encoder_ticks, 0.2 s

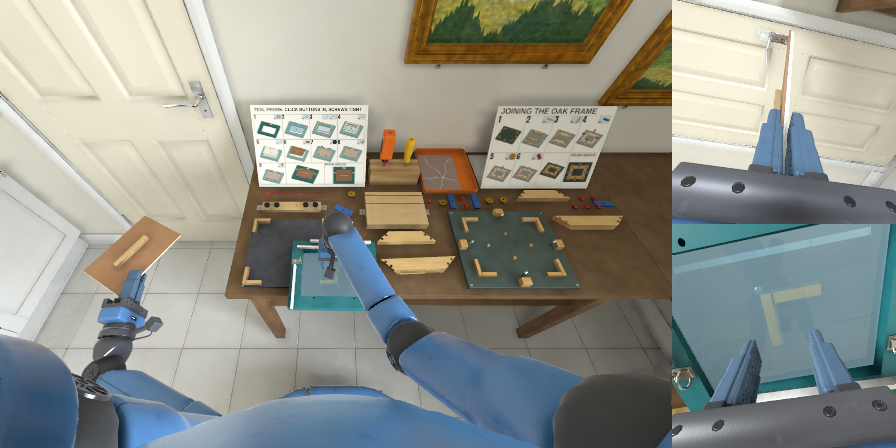R joints -26 20 74 1 -91 26, 520 5 40, 4 4 -100, -1 100 4, 50. L joints 67 -10 96 92 -62 -4, 415 502 179, 100 9 -1, -1 -1 -100, 10. Torso joints 711. Base. Head 0 55. Camera 104 1 856, 57 0 -82, 0 -100 0
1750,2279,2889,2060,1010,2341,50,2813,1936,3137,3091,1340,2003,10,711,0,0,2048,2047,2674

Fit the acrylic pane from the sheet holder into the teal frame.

1754,2286,2932,2060,960,2339,50,2812,1937,3135,3095,1340,1999,0,711,0,0,2048,2046,2674
